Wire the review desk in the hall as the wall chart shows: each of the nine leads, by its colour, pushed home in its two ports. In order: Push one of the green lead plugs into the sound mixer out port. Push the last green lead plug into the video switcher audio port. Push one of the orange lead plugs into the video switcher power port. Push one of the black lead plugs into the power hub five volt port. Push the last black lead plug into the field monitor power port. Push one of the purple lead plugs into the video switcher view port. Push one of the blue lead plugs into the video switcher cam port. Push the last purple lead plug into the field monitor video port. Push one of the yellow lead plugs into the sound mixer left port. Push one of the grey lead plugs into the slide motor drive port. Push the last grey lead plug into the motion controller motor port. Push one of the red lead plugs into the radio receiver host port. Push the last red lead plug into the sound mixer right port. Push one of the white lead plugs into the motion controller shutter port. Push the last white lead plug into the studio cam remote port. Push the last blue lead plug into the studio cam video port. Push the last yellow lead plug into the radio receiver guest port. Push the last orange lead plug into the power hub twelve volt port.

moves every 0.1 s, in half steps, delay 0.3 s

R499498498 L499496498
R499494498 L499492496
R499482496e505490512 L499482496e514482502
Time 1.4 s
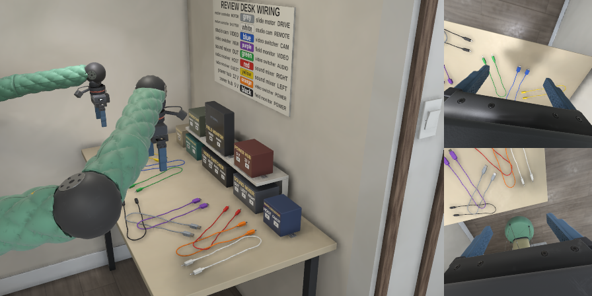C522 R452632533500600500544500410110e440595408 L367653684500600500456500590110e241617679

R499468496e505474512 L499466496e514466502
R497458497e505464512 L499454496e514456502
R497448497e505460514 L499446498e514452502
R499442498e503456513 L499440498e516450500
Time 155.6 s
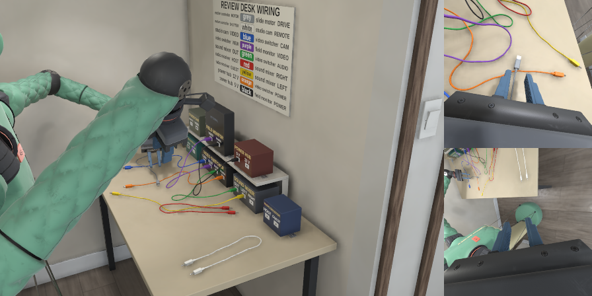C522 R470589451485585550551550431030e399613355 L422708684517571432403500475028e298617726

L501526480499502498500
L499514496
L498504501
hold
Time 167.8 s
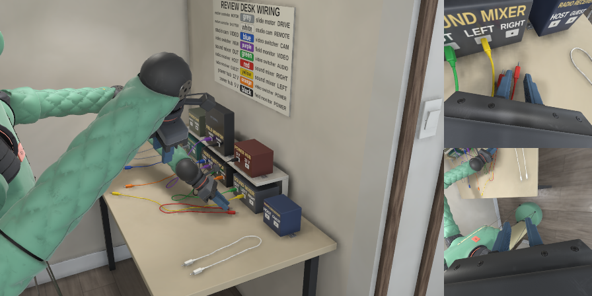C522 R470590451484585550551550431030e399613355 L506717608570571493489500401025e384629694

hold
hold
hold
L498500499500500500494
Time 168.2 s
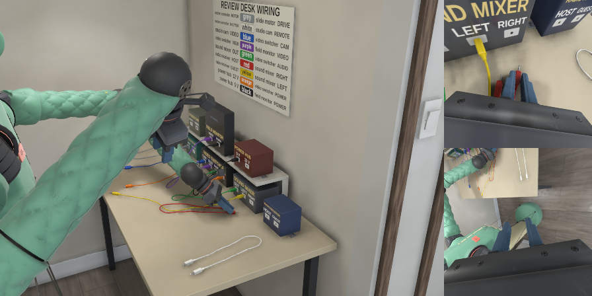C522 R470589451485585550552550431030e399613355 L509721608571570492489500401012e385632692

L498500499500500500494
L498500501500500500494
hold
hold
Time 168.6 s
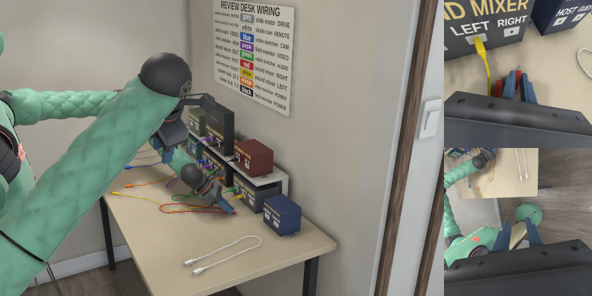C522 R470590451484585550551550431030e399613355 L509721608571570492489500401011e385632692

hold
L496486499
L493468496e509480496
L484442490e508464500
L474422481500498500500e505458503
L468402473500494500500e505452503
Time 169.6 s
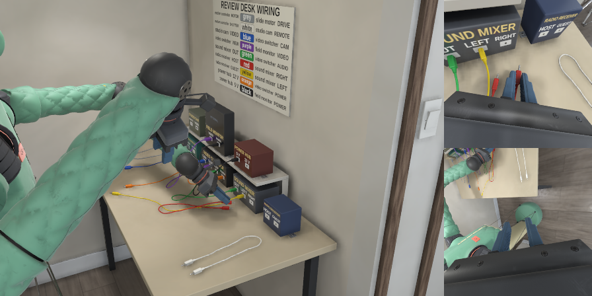C522 R470590451485585550551550431030e399613355 L504704604571570494492500400011e384622695

L476380467500492500500e516434486
L472376466500490500500e517434482
L466380464501490502500e515434483
L467380462499492502500e517430476
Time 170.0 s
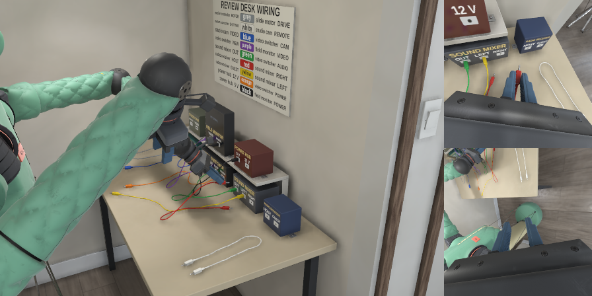C522 R470590451484585550551550431030e399612355 L499679597571571498498500400011e385608695

L468382465500492500500e515430475
L466378464500492500500e514430473
L466382464500492500500e515434469
L468384465500492500500e513432468
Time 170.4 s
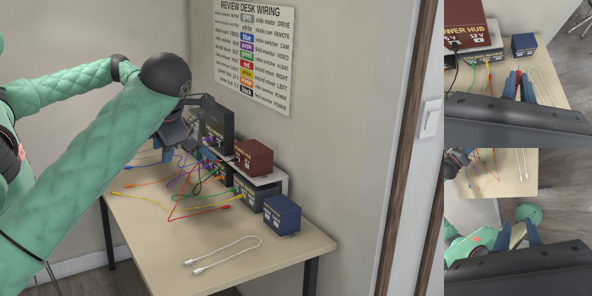C522 R470590451484585550551550431030e399612355 L493653589570571503504500400011e387592692

L467380462500492500500e512428464
L461390459499492502500e512434462
L457406451499490502500e518440455
L456438447500490500500
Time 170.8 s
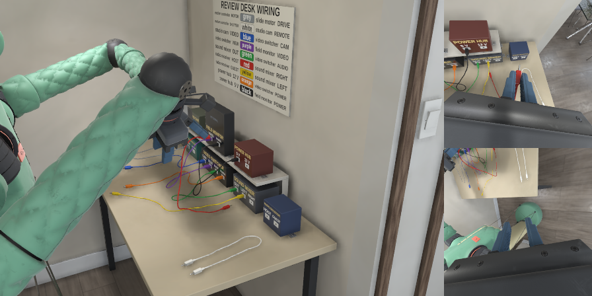C522 R470590451484585550551550431030e399612355 L486627580570571507511500401011e388575687

L462472448500492500500
L480516459500492500500
L504554476500492500500
L532580498501492498500e542542474
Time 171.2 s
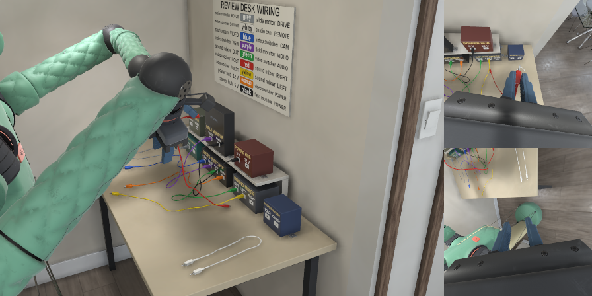C522 R470590451485585550551550431030e399612355 L477607570569571512518500402011e390561679

L552598514501492498500e541556480
L558604522501492498500e537564485
L558604522501492498500e538570481
L558602522501492498500e536572483
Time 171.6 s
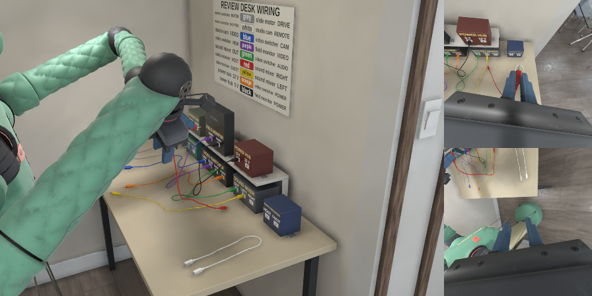C522 R470590451484585550551550431030e399612355 L479618564568571517524500403011e397565673

L560606522501492498500e537576477
L560604522501492498500e536576474
L560606522501492498500e531574475
L560604522499492498500e531574471
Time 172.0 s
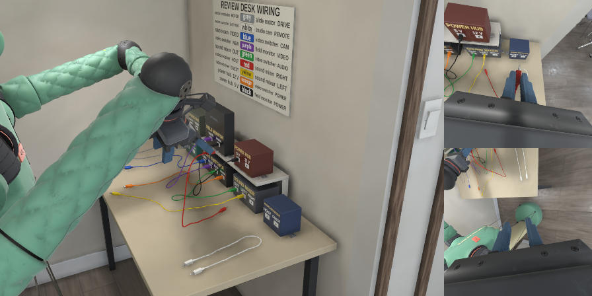C522 R470590451485585550551550431030e399612355 L493641569567571521530500405011e404578670

L560604522499492498500e532576465
L558606522500492500500e531578463
L555606519501492498500e530578458
Re506500502 L556606521501492498500e526578457
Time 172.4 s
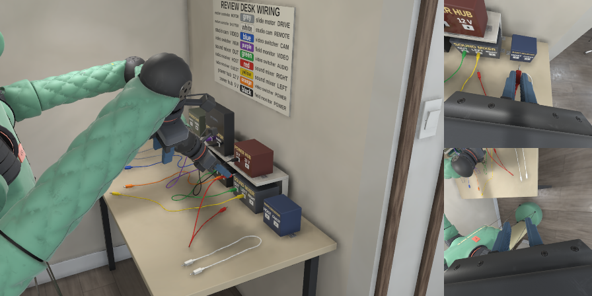C522 R470590451484585550551550431030e399612355 L507665573566570526536500407011e410593666

L556600521501492498500e524578455
L550588522e522570456
L545580518501496498500e517564459
L535562518e514554464
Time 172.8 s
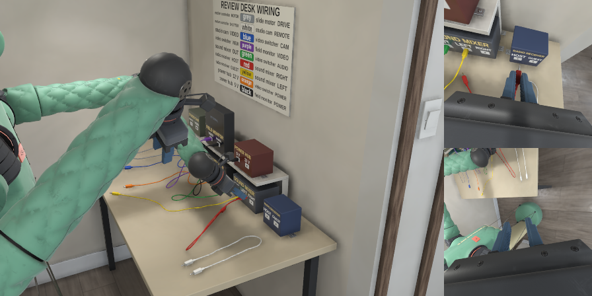C522 R470590451485585550551550431030e399612355 L520689577565570530542500409011e416609659

L524548512e510542472
L512532509
L505516505
L501506504
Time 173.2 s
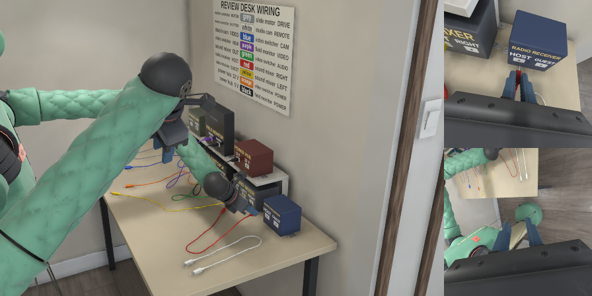C522 R470590451484585550551550431030e399612355 L530707581564570533546501411011e418621653

hold
hold
hold
hold
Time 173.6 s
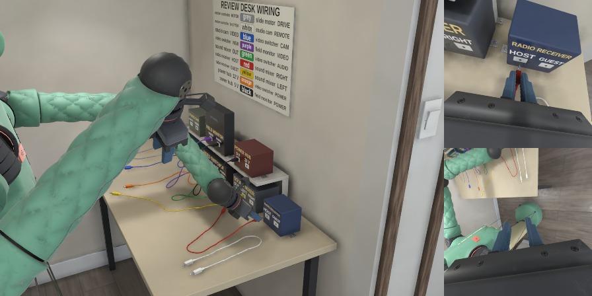C522 R470590451485585550551550431030e399613355 L533713583564569533545500411011e419624651

L498496499
L498494499
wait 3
L501496502
L510496509
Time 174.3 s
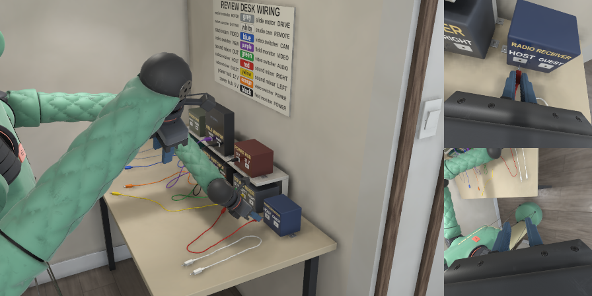C522 R470590451484585550551550431030e399613355 L533712583564569533545500411011e419624651

L519498513
L523498514
L519496513
L516496510
L512496509
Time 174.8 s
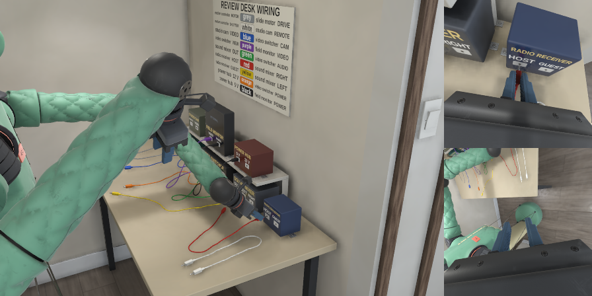C522 R470590451485585550551550431030e399613355 L535713584564570533545500411011e419625651

hold
L509496506
L507496506
L511496507
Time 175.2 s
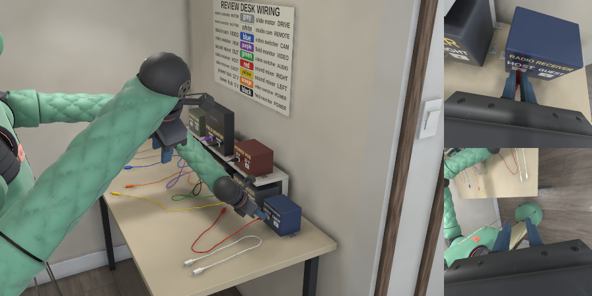C522 R470590451485585550551550431030e399613355 L538713586563570533545500411011e419625650

hold
hold
hold
L499496502501500498500
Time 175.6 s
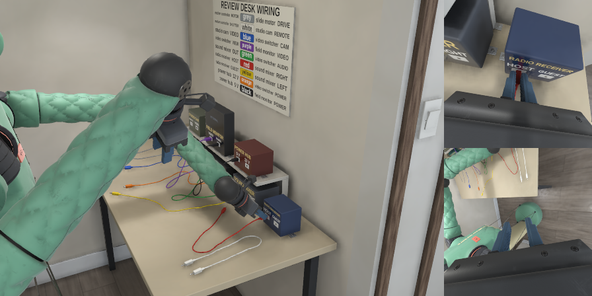C522 R470590451485585550551550431030e399612355 L538713586563571533545501411011e419625650

L501496502499500498514
hold
L501496502501502498500
hold
